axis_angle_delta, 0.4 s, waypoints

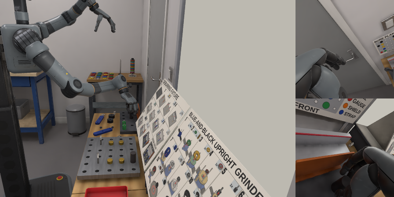R 616 -212 881, 0 -1 -100, 34 -94 1, 32, tips 16 23 123, 26 71 125, 6 71 125, -13 40 67. L 512 33 1384, 0 0 -100, -100 0 0, 96, tips 17 13 122, 29 -106 123, 6 -107 125, -18 -107 121. Base. Camera 159 -1385 1412, 41 85 -32, 91 -42 4

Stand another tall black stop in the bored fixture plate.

right position: 0.0 0.0 0.0; gripper: 2.1; thumb: 0.0 0.4 0.0; index: 0.0 -0.2 0.0; middle: 0.0 -0.4 0.0; ring: 0.0 0.0 0.0
left position: 0.0 0.0 0.0; rotation: 0.06 -1.00 0.00 0.1
base: 0.0 0.0 0.0
